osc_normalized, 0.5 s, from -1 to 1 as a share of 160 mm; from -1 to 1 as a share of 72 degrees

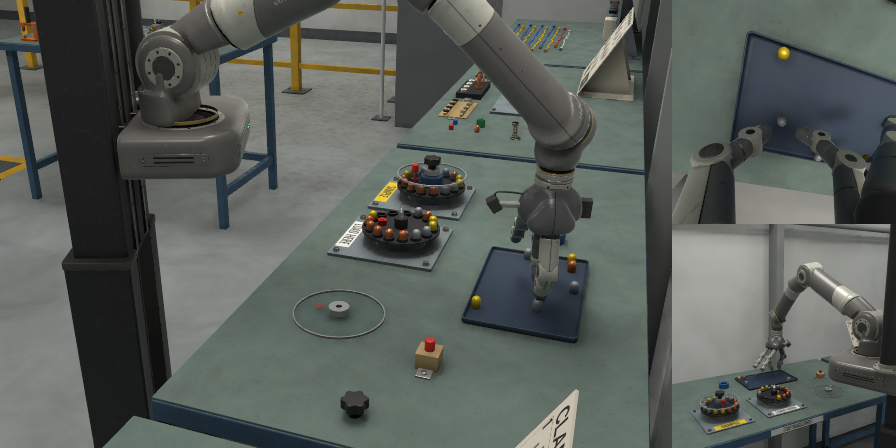R 679 -202 68, 0 6 -100, 15 99 5, 32, tips 0 -29 176, 30 124 157, 0 26 178, -30 123 158. Base. Camera 316 -1314 666, 1 91 -41, 100 -2 0

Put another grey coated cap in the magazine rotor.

[0.006, -0.008, -0.064, -0.001, -0.002, 0.005, 0.58, 0.000, 0.000, 0.000, 0.000, 0.000, 0.000, 0.000, 0.000, 0.000, 0.000, 0.000, 0.000, 0.000, 0.000, 0.000]
